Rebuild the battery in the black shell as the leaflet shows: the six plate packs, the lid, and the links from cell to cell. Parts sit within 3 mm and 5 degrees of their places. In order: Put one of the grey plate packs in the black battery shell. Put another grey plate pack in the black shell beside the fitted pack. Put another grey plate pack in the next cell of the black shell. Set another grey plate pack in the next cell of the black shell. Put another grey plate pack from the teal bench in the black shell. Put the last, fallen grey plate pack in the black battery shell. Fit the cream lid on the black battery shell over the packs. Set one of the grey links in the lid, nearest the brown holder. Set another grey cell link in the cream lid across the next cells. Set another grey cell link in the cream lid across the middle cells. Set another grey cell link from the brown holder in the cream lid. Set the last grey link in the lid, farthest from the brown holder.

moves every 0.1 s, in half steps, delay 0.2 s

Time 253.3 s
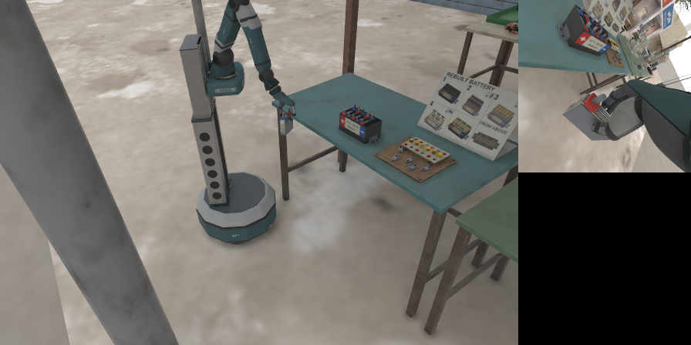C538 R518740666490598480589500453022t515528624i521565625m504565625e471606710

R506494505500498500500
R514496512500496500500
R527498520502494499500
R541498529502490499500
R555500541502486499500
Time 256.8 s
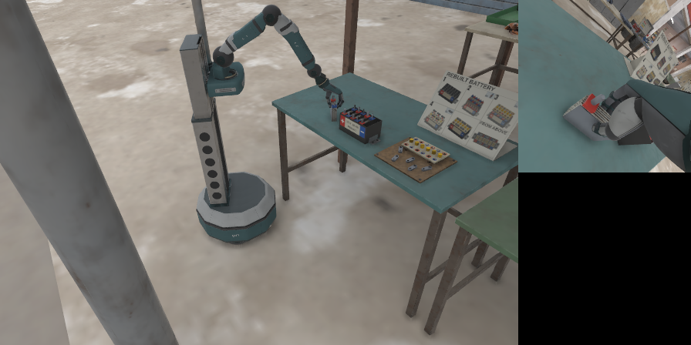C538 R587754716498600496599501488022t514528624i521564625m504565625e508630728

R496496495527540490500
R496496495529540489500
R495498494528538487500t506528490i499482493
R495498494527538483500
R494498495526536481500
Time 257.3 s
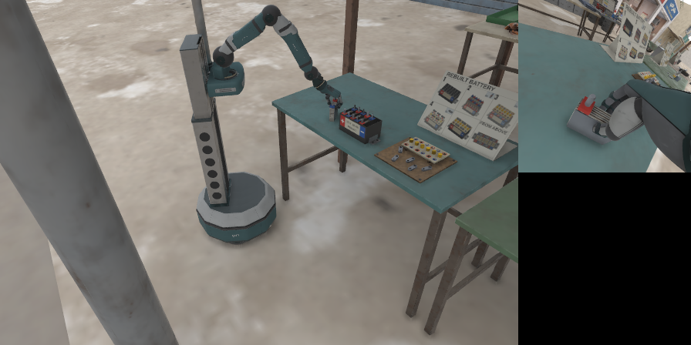C538 R587754716511597520588500453022t513527624i521563625m504565625e507629726

R493500498526534478500
R493500498526532478500
R493500498520524483500
R496500498513514488500
R497498500507508492500
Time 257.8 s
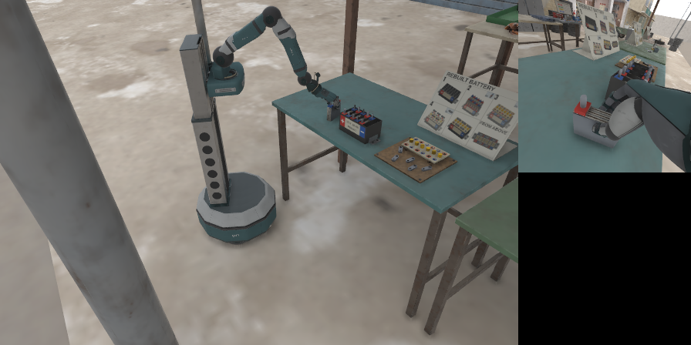C538 R587753715537586535568500427022t514527624i520564625m504565625e508630724

R498498501
Rt506528490m500491497
hold
R501502502t505522493i500486495m500493498
Rt501507499i500495499m500498500
Rt500499500i500501500m500501500
Rt500497500i500503500m500503500
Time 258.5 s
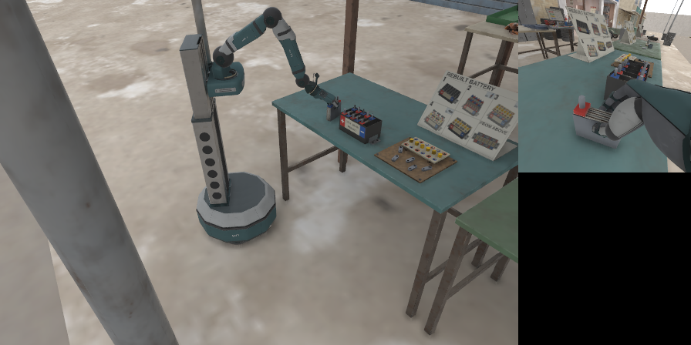C538 R587754715543583536565500424022t514527624i520564625m504565625e508632724

R500500503498498501500t500496500i500505500m500505500
R501500502498496504500t501489500i500513500m500511500
R502498499495494506500t501491500i500511500
R500496497493492508500t501495500i501506500
R500496497493494508500
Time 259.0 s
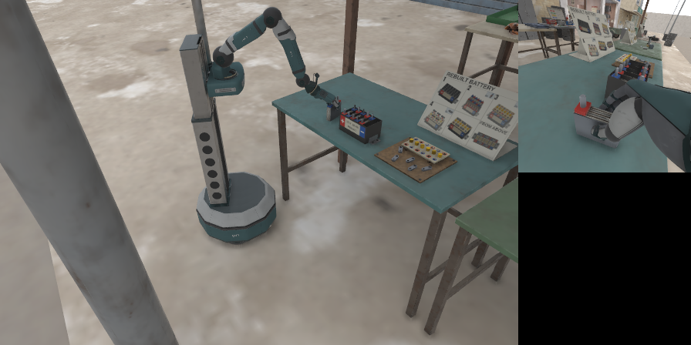C538 R587754715541584536566500425035t514521625i520571625m504572625e508631724

R502496499496496505500
R500498500498498501500
hold
hold
hold
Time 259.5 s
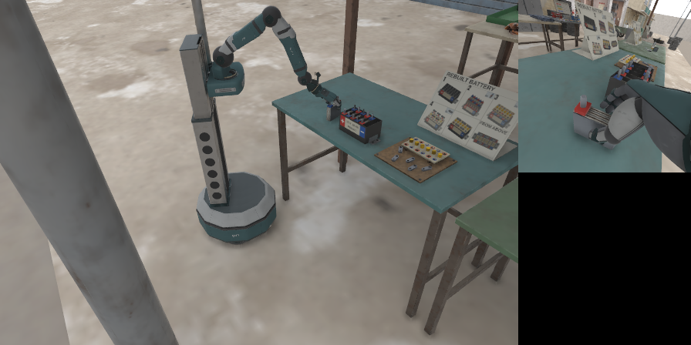C538 R587753715535587534570500428046t515516625i521577625m504578625e507630724

hold
R501500502
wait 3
R503500500t501508500i500495500m500495500
R504500502
Rt500507500i500495500m500495500
Rt500505500i500495500m500495500
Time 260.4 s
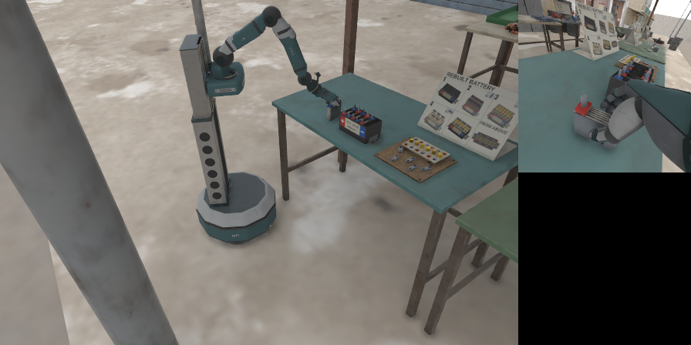C538 R587753715535587534570500428043t515518625i521576625m504577625e508630724

Rt500505500i500495500m500495500
Rt500500499i500495500m500495500
Ri500495500m500495500
Rt500499500i500495500m500495500
R501498502497496502500i500495500m500495500
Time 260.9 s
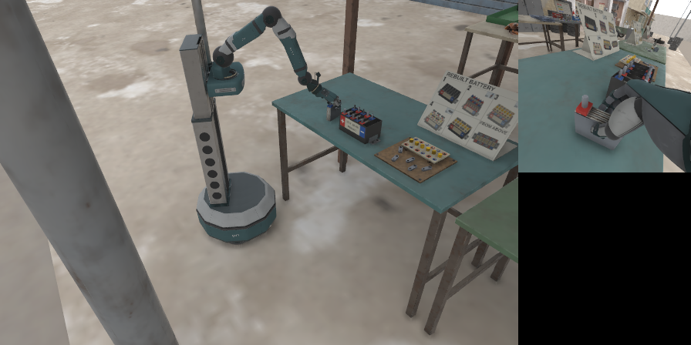C538 R587753715535587534570500428027t515524624i521567625m504567625e508631724

R501498502493492508500i500499500m500499500
R501500502493492508500t501511498i500493498m500497499
R501500502494492505500t502522494i499487495m500494497
R500498503t502529490i499481493m501491496
Rt502527491
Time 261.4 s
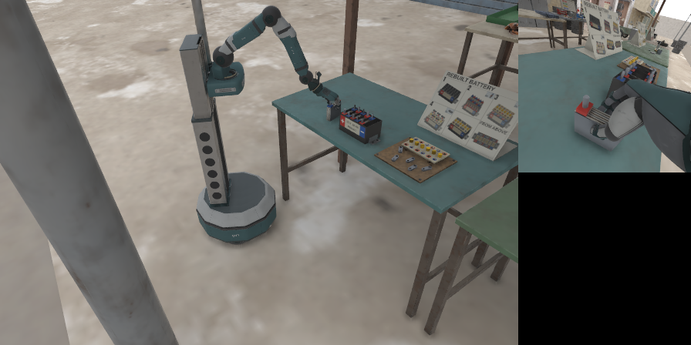C538 R587753715531589533573500431024t515524625i521564626m504564626e507630725

R501494502t502528490i499480492m501490496
R501490502
R500482500500500500500
R500470497
R503450490500502500500
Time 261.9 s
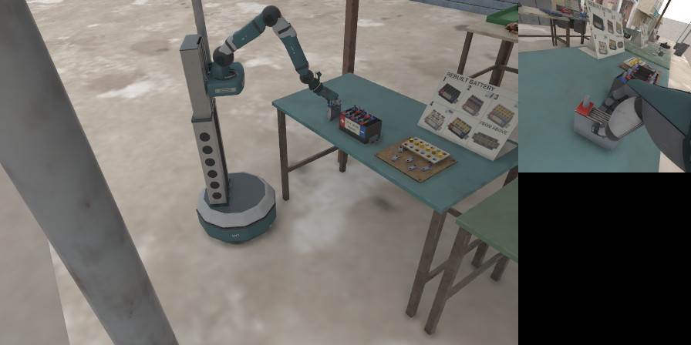C538 R588753716529590532574500433022t514526624i521563625m505563625e507629725

R507430482
R516414468500504500500
R523408453500508500500
R529406444500510500500
R532408442500508500500
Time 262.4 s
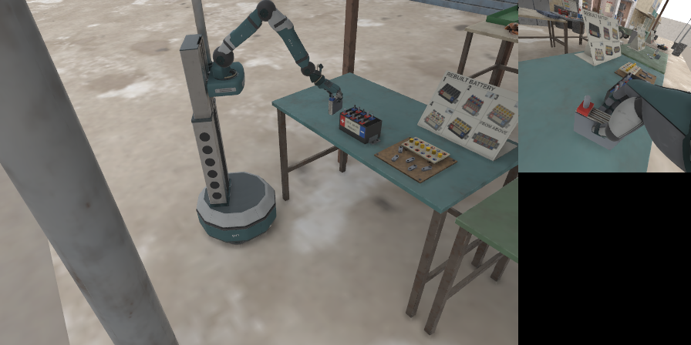C538 R590739712529590531573500431022t514526624i520563625m505563625e500622725

R536414434500510500500
R539426427500510500500
R543442419499512498500t505528490i500480493m500489496
R545460415500512497500
R547480409499512498500
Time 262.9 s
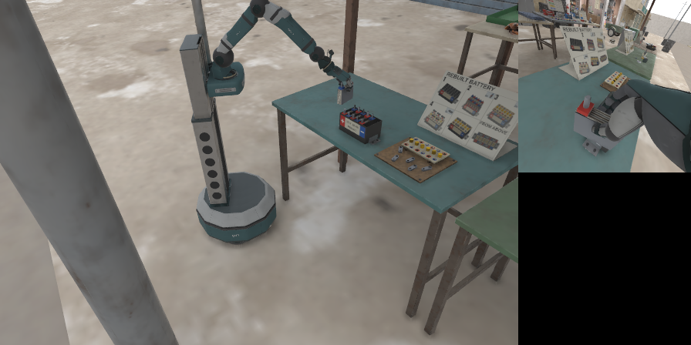C538 R601715692532590528566501425022t514526624i521563625m505563625e495618720

R549496405499512498500
R549508405499510498500
R549512407499510498500
R540514419500510497500
R530516436500508497500
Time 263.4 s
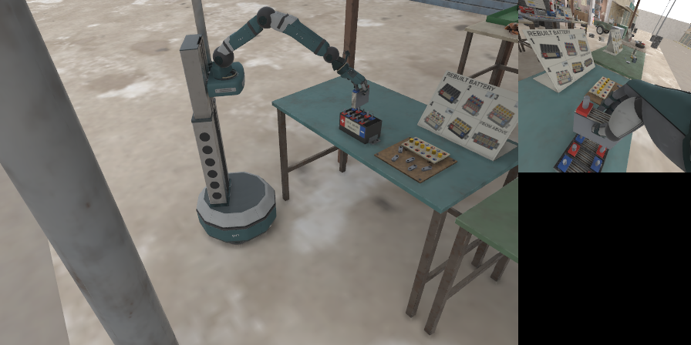C538 R615714667535590525558501418022t514526624i523562626m505563626e505634709

R523516451
R518516464499504498500t506528490m500489495
R511516477
R504514485
R500512493
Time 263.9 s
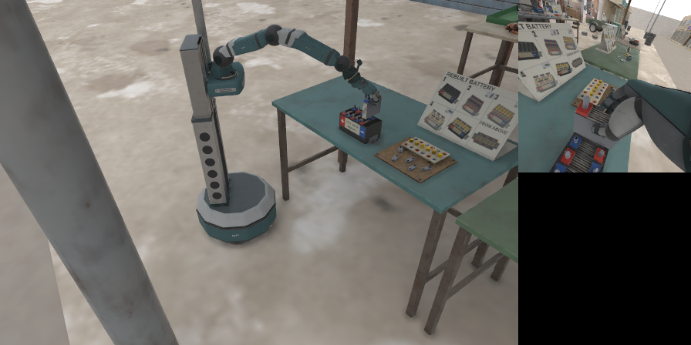C538 R622719654537590524553501415022t515526624i523562626m505563626e510647703

R499508498
R498508501
R498504501
R498500501
hold
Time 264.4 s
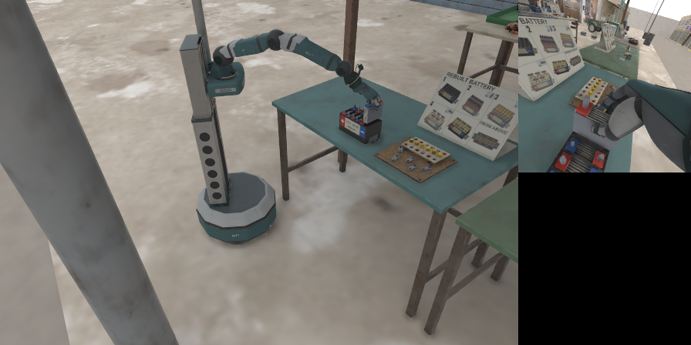C538 R623723652537590523553500415022t515526624i523562626m504563625e511652702

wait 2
R497494500
hold
R498492501
hold
R497492502
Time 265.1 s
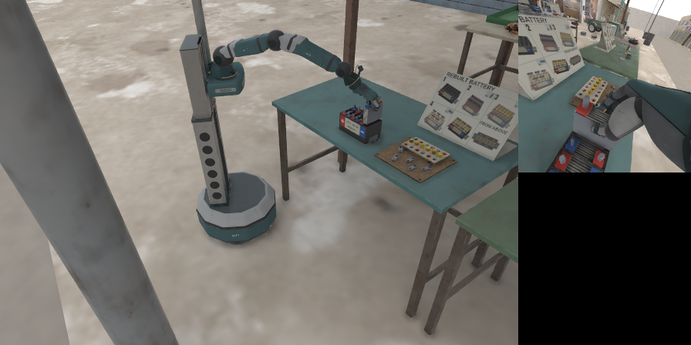C538 R623724652537590523553500415022t515526624i523562626m504563625e511652702

hold
hold
R500498500t506529490
R500502500
R498504501
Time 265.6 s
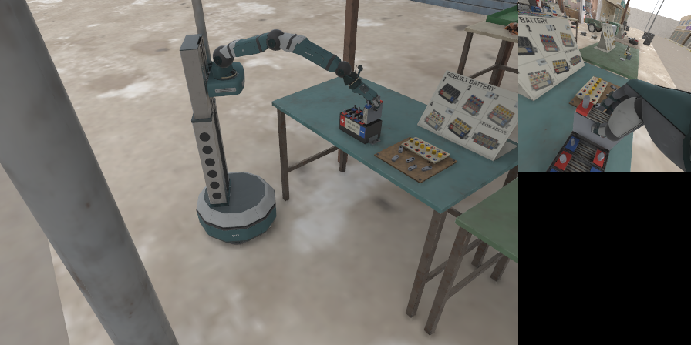C538 R623724652537590523553500415022t516526624i523562626m504563625e511652702

R498504501
R498504501
R500506500
R498506501
R498504501
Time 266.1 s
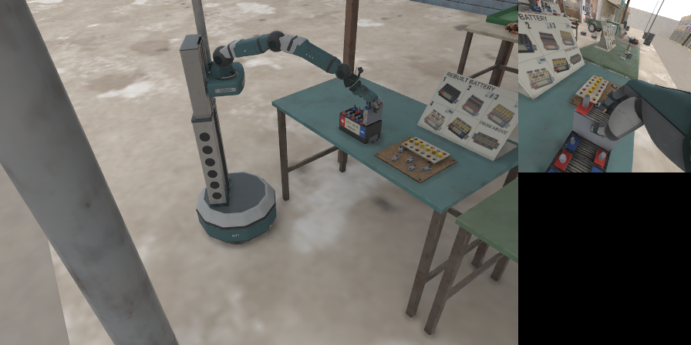C538 R623727652537590523553500415022t517526624i523563626m504562625e512654702

R498502501
R498504501
hold
hold
R497498502t503529490i497480492m500491497
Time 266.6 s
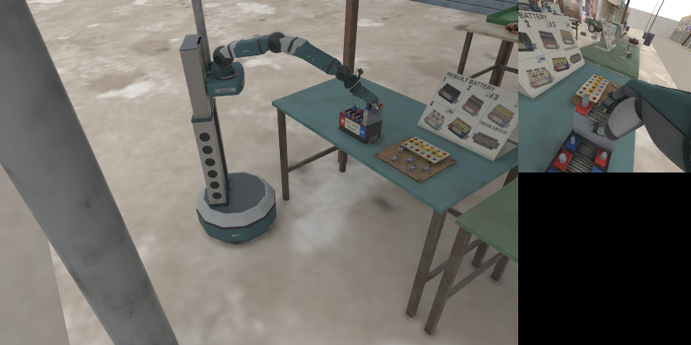C538 R624728652537590523553500415021t518526625i523563626m504562625e512655702

R498496501
R498492501
R498486501
R500482503500498500500
R501478502t502529489
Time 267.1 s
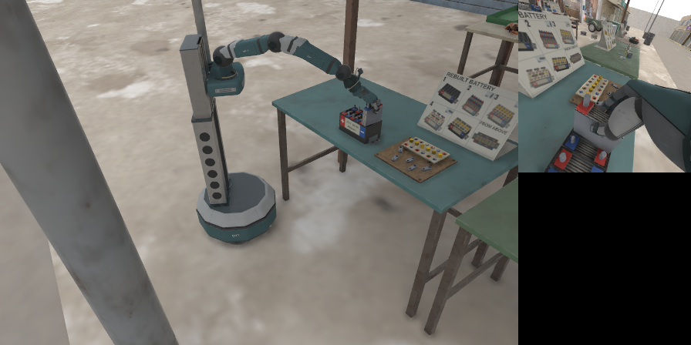C538 R623728652537590523553500415021t517526625i520563626m504562625e512654702

R500480500
R499484498500500500500
hold
hold
hold
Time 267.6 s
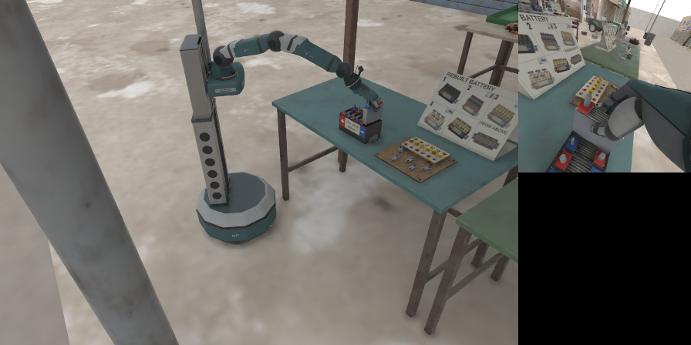C538 R623725652536590523553500415021t517526624i520563626m504562626e511653702

hold
hold
R498492501t501529490
hold
hold
hold
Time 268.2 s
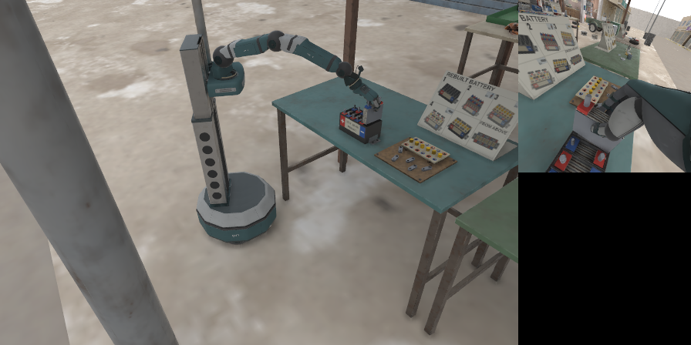C538 R623725652536590523553500415021t516526624i520563626m504562626e511653702

R500496503498498501500
R500498503496496501500
R502500503494494502500
R502500503494494502500
R500502503496494501500
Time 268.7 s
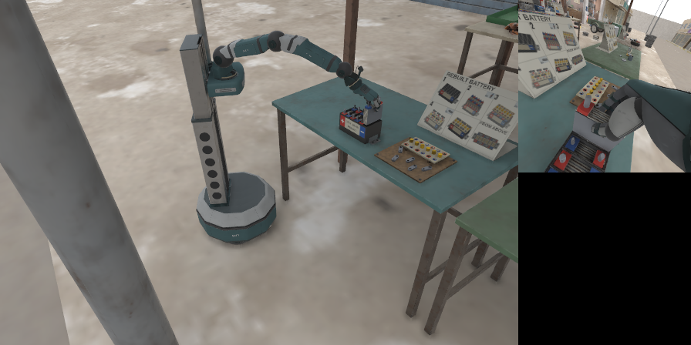C538 R624726652535591522555499417022t515526624i520563626m504562626e512653702

R498504501
R498504501
R498504501
R498502501
R498500501
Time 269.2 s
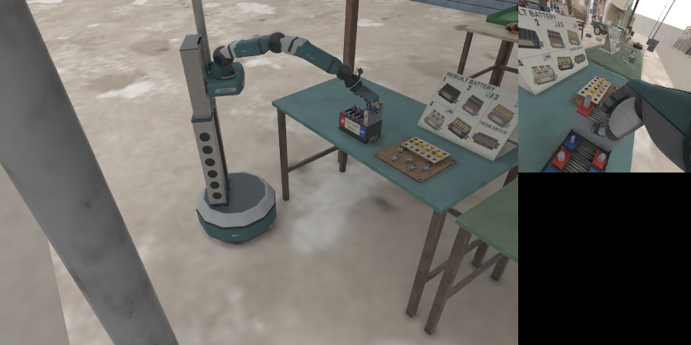C538 R624728652534592521558497418022t515526624i520563626m504562626e512655702

R498498501
hold
hold
hold
R498504501
R498516501
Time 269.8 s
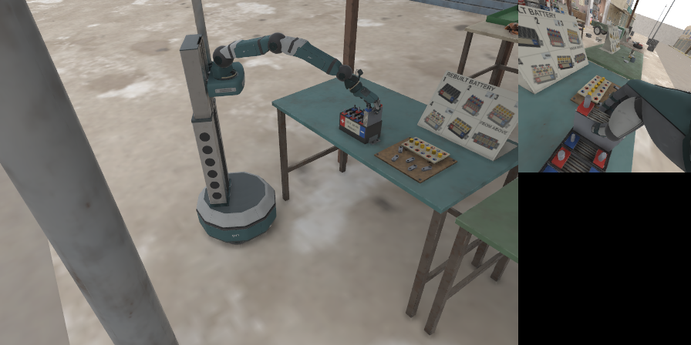C538 R624729652534592521558497418022t515526624i520563626m504562626e512656702

R498530501
R498538501
R498538501
R498536501
R498526501
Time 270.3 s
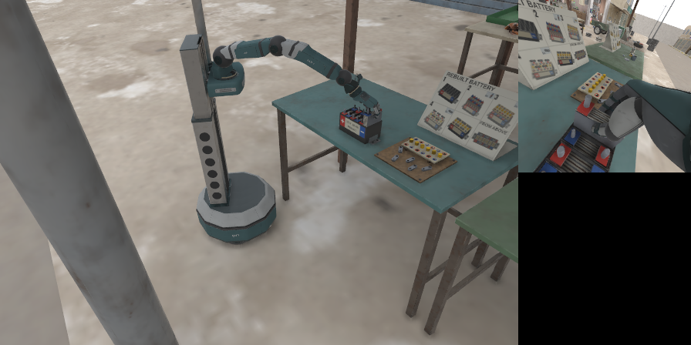C538 R624738652534592521558497418022t515526624i520563626m504562626e514661701

R498514501
R498502501
hold
hold
R498502501t501515496i501490497m500495498
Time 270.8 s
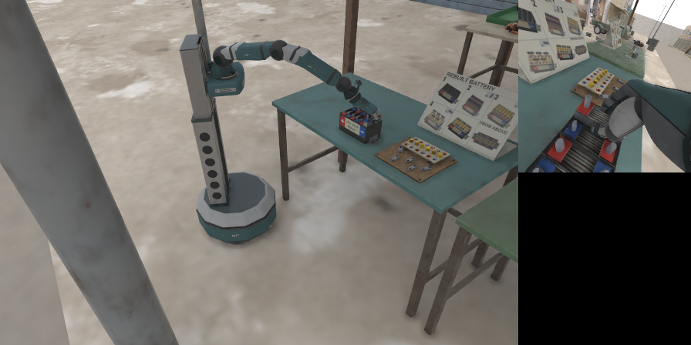C538 R624743652534592521558497418022t515526624i520563626m504562626e514664701

Rt500501500i500500501m500500501
Rt500498500i499502500m500502500
Rt500497499i499504499m500505500
Rt500491499i500511499m500512499
Rt500491500i501513500m500513500
Rt500494500
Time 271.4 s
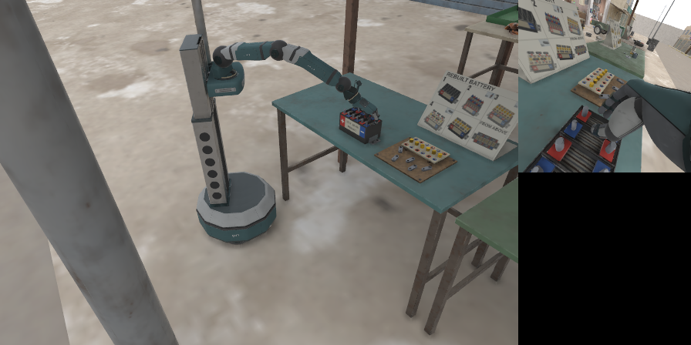C538 R624743652534592521558497418025t515524624i519565626m504564626e514664701

R500500500500500500500t500498500i501504500
hold
hold
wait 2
R500490500
R500476500
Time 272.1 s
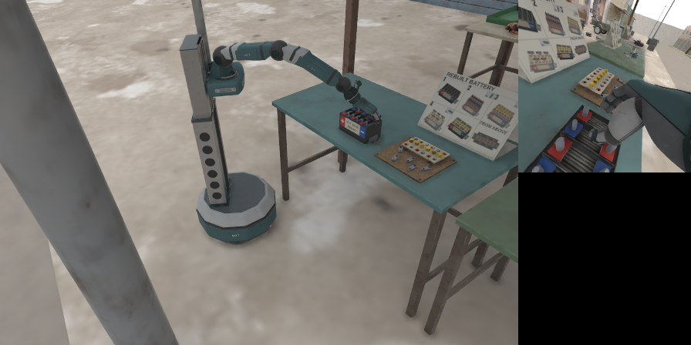C538 R624743652534592521558497418046t515516624i521577625m504577625e514664701

R500466500
R500462500
R500472500
hold
R500498500
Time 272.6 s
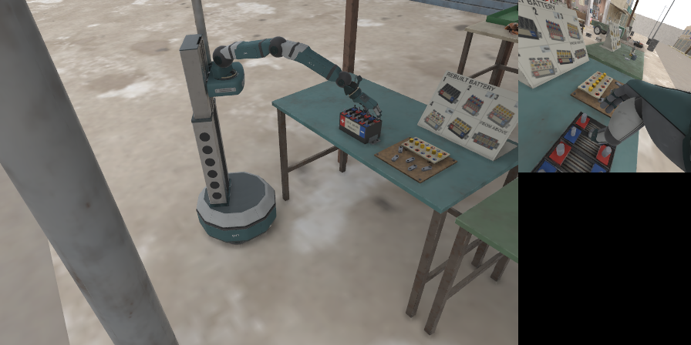C538 R624736652534592521558497418046t515516624i521577625m504577625e513659701

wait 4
R500502500
hold
hold
hold
R500488500t501503501i500498500m500499500
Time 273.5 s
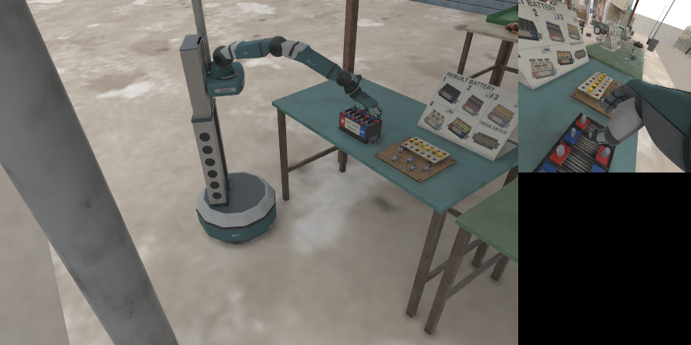C538 R624736652534592521558497418046t515516624i521577625m504577625e513659701

R500476500t501512499i500492499m500496499
R500470500t501504500i500497500m500498500
R500472500t501513498i500491499m500494499
R500482500t500501500i500499500m500499500
Rt499496501i500502500
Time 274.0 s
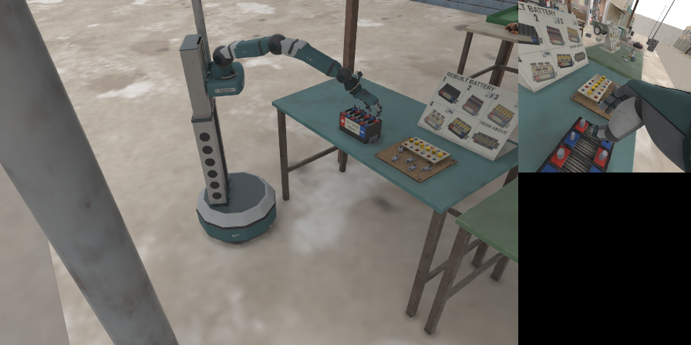C538 R624731652534592521558497418035t516523624i521572625m504574625e513657702

Rt499493501
hold
hold
B500500496
B500500487
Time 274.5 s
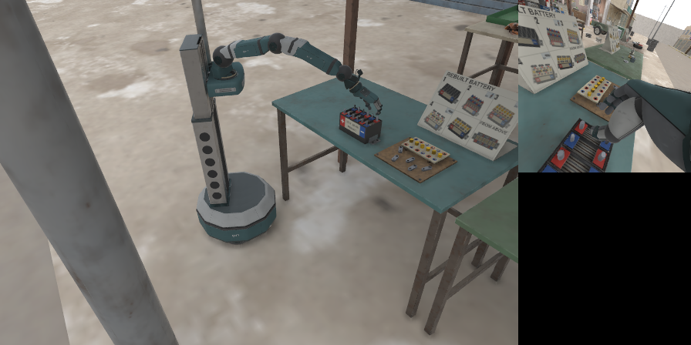C538 R624729652534592521558497418037t515521624i521573625m504573625e512656702

B500500477
R499500498 B500500468
R499500498 B500500459
R499500498 B500500451
B500500444
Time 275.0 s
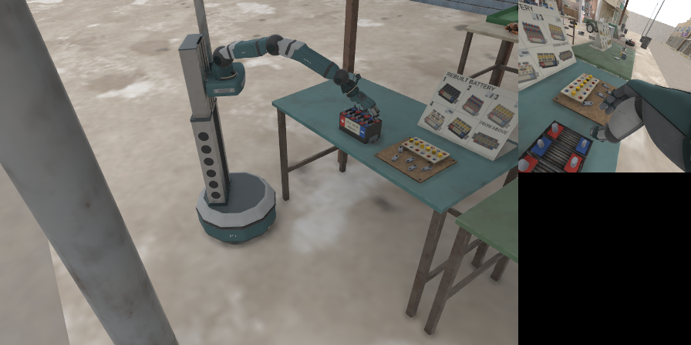C538 R614729633536592517550497413037t515521624i521573625m504573625e508656693

R499500498 B500500438
B500500432
R499500498 B500500427
B500500424
B500500422
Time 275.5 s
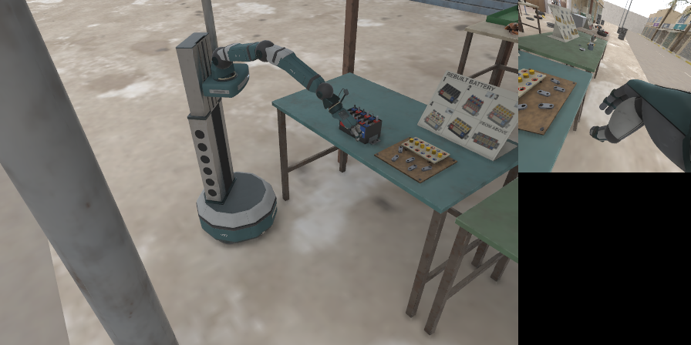C538 R587729594539592509530497405037t515521624i521573625m504573625e498656678

B500500421
B500500420
B500500421
B500500423
B500500426
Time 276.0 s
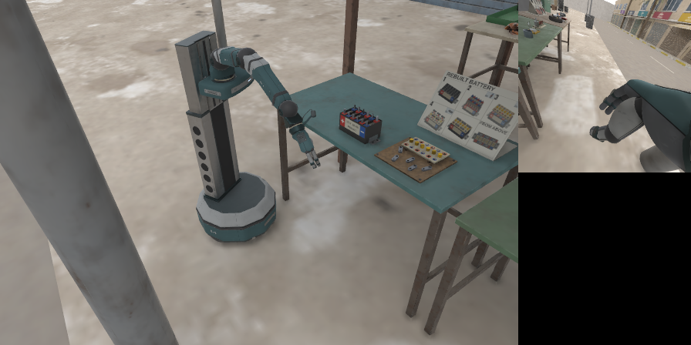C538 R530730549540592496497497400037t515521624i521573625m504573625e472656656

B500500430
B500500436
B500500442
B500500449
R500500500 B500500456
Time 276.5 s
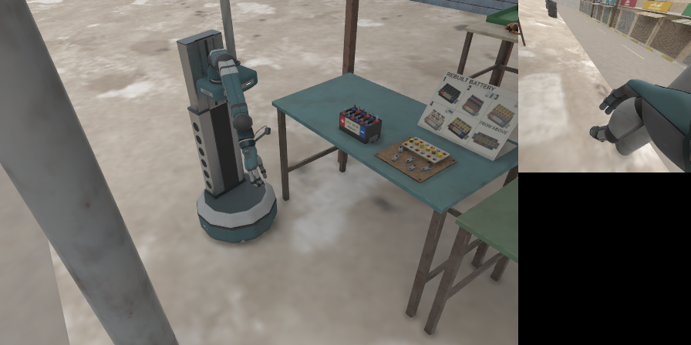C538 R478730529537592486471497404037t515521624i521573625m504573625e449656647

B500500465
R503500500 B500500474
B500500484
R503498500 B500500493
B502500498
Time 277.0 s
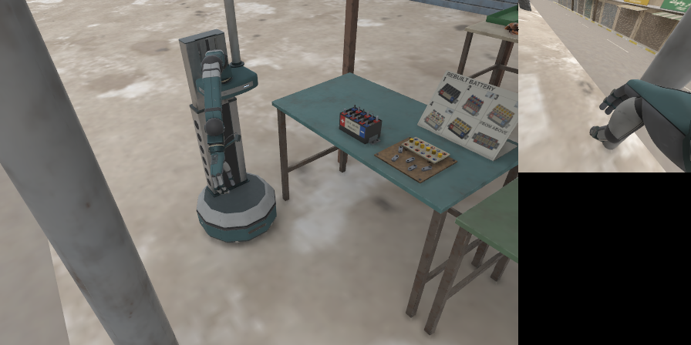C538 R453730524535592482460497408037t515521624i521573625m504573625e438656645

B506500500
B511500501
B516500501
R500502500 B522500500
B527500500
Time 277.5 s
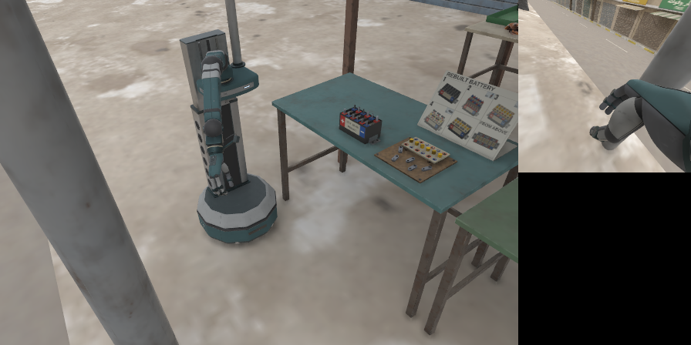C538 R453729521535592481459497409037t515521624i521573625m504573625e438656643

B531500500
B535500500
B540500500
B544500500
B549500499
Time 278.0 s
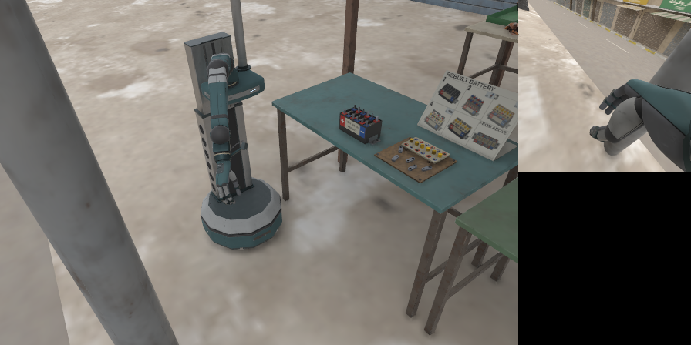C538 R462729507535592481459497409037t515521624i521573625m504573625e446656630

B553500499
B555500499
B558500500
B562500500
B565500500
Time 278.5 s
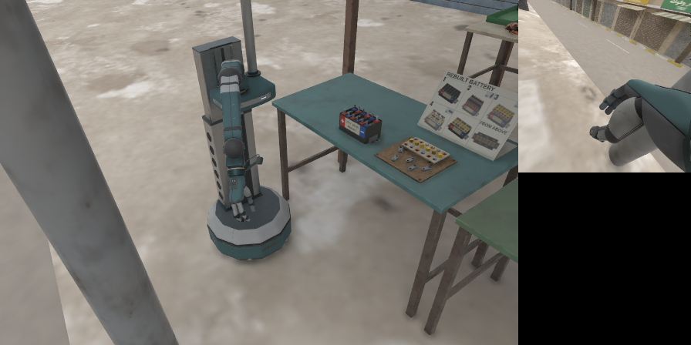C538 R478729480535592481459497409037t515521624i521573625m504573625e464656601

B567500499
B569500499
B570500499
B571500500
B572500500
